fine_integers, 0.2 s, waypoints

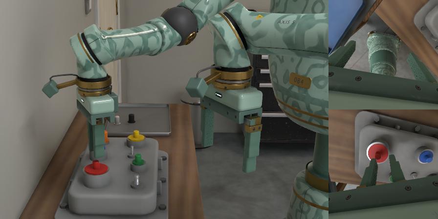R 544 -154 132, 0 0 -100, -9 -100 0, 26. L 397 91 190, 0 0 -100, 0 -100 0, 110. Base. Camera 868 689 525, -47 -82 -33, -87 49 1
54421,-15378,13212,31371,-1486,11,2610,39735,9142,19044,31408,-1,-22,11000,0,0,0

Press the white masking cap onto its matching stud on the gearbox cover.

52301,-19136,14775,31372,-1490,-28,2610,39679,9053,19059,31417,0,-7,11000,5,8,1
